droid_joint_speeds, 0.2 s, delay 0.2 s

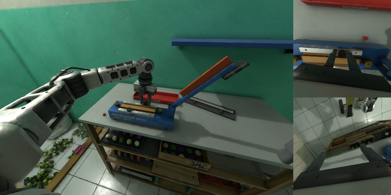R joints 129 66 -103 126 -64 99 -120, 319 -250 220, 0 0 -100, 0 100 0, 110. L joints 87 36 -82 78 86 -96 -140, 530 209 95, 0 1 -100, -2 -100 -1, 34. Torso joints 386. Base. Camera 122 34 428, 77 32 -56, 38 -93 0

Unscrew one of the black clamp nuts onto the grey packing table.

[0.00, 0.00, 0.00, 0.00, 0.00, 0.00, 0.00, 0.00, 0.00, 0.00, 0.00, 0.00, 0.00, 0.00, -0.03, 1.00, 0.000, 0.000, 0.000, 0.00]
